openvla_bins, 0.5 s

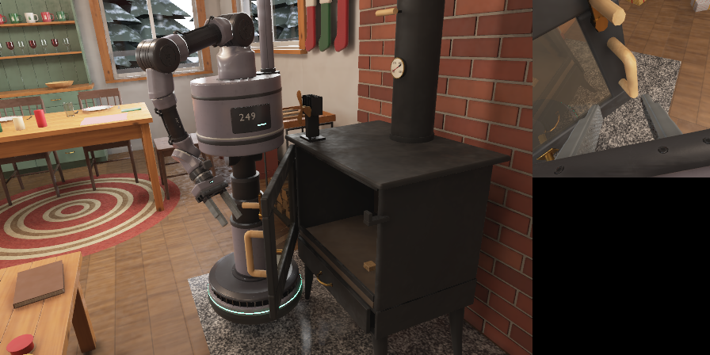R -114 130 1203, 58 79 -17, -62 29 -73, 55. Camera 1249, -7 -94 -35

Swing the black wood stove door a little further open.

168 176 89 130 140 124 128
